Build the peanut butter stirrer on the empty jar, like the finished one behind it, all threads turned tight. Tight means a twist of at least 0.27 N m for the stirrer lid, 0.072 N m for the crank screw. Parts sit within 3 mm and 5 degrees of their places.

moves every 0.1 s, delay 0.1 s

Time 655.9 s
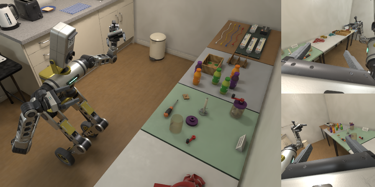C543 R409683446580507560560502420110e334743407 L453682576514507401405528489110e431749633

hold
R500498500 L500498500
R500494500e500494500 L500494500e500494500
R500488500e500488500 L500488500e500488500
R500483500e500483500 L500483500e500483500
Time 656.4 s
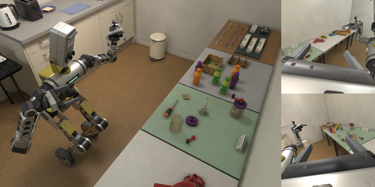C543 R409680446580507560560502420110e334740407 L453679576514507401405528489110e431746633

R500478500e500478499 L500478500e501478501
R500476500e500476499 L500476500e501476501
R500477500e500477499 L500477500e500477501
R500479500e500479500 L500479500e500479500
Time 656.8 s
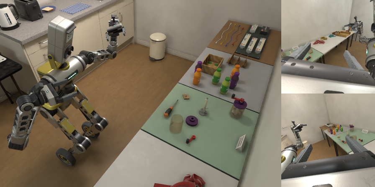C543 R409671446580507560560502420110e334733407 L453670576514507401405528489110e431738634

R500480500e500480500 L500480500e500480500
R500480500e500480500 L500481500e500481500
R500481500e500482500 L500482500e500482500
R500483500e500483501 L500482500e500482499
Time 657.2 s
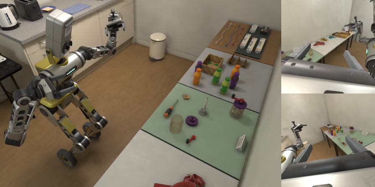C543 R409660446580507560560502420110e334721406 L453660576514507401405528489110e431727634

R500481500e500481500 L500480500e500480500
R500480500e500481500 L500481500e500481500
R500481500e500481500 L500482500e500482500
R500482500e500482500 L500482500e500482500
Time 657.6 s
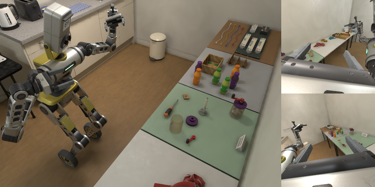C543 R409653446580507560560502420110e334715407 L453653576514507401405528489110e431720634

R500483500e500483500 L500482500e500482500
R500483500e500483500 L500482500e500482500
R500482500e500483500 L500483500e500483500
R500483500e500483500 L500483500e500483499
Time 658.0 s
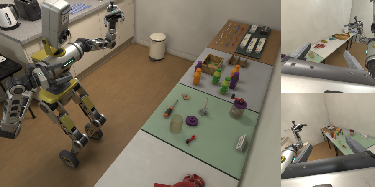C543 R409645446580507560560502420110e334707407 L453645576514507401405528489110e432712634

R500486500e499486502 L500486500e499485498
R500490500e500490502 L500490500e498490498
hold
hold
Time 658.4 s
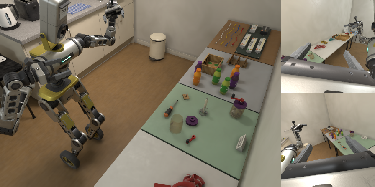C543 R409640446579507560560502420110e334701407 L453639576514507401405528489110e431706633

hold
hold
hold
hold
B500500505
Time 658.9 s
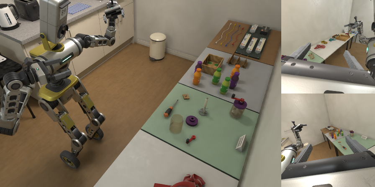C543 R409640446580507560560502420110e334701407 L453639576514507401405528489110e431706633

B500500512
B500500521
B500500530
B500500539
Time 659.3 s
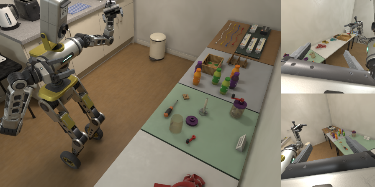C543 R413640449577507564564502423110e338701406 L451639580518507402405528484110e427706636

R501500501 B500500546
L500500501 B500500553
B500500559
B500500565
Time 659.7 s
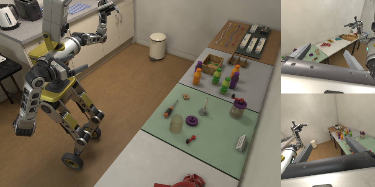C543 R425640458566507575575502434110e356700405 L443639594533507406409528470110e412706644

B500500570
B500500574
L499500500 B500500577
B500500578
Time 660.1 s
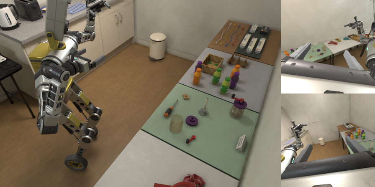C543 R440640475548507587588502452110e383700408 L427639611553507415418528451110e387706654

B500500579
B500500580
B500500579
B500500577
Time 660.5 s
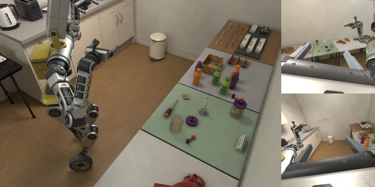C543 R451640497525507597597502475110e413700418 L405639626572507431432528432110e357706657

B500500574
B500500570
B500500566
B500500560
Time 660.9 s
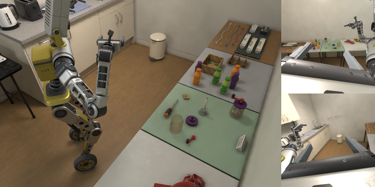C543 R457640519503507600600502497110e438700434 L383639634586507449449528418110e328706653

B500500554
L501500500 B500500547
B500500539
B500500531
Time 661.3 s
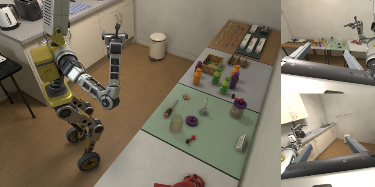C543 R458640535487507599599502513110e453700449 L366639637593507463463528411110e307706647

R500500499 B500500523
B500500514
R500500499 L501500500
B503500496
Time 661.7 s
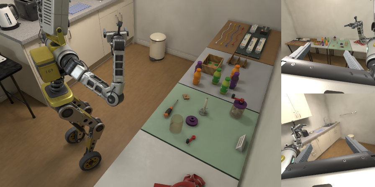C543 R457640541481507598598502519110e459701456 L360639637595507469468528409110e299706643

B508500488
B515500480
B521499472
R501500500 L502500500 B526499464
